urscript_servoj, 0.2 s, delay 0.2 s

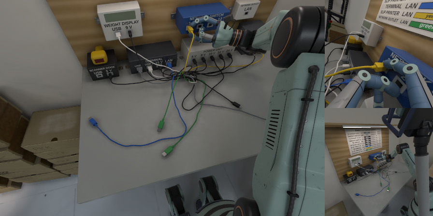R joints 31 36 83 97 92 -32, 610 -79 1028, 54 84 1, 84 -53 -11, 30, tips 0 28 103, 14 11 146, -21 10 146. Torso joints 133. Base. Head -15 56. Camera 54 192 1371, 54 -14 -83, -26 -97 0
servoj([0.5346, 0.6285, 1.4413, 1.6882, 1.6143, -0.5638])
rq_move(200)
set_thumb([0.000, 0.028, 0.103])
set_index([0.014, 0.011, 0.146])
set_middle([-0.021, 0.010, 0.146])
set_torso([0.133])
set_base([0.000, 0.000, 0.0000])
set_head([-0.2594, 0.9762])

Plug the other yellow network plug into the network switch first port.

servoj([0.6274, 0.5743, 1.4769, 1.5628, 1.6526, -0.6643])
rq_move(186)
set_thumb([0.000, 0.028, 0.102])
set_index([0.026, 0.012, 0.145])
set_middle([-0.021, 0.011, 0.146])
set_base([0.000, 0.000, -0.0002])
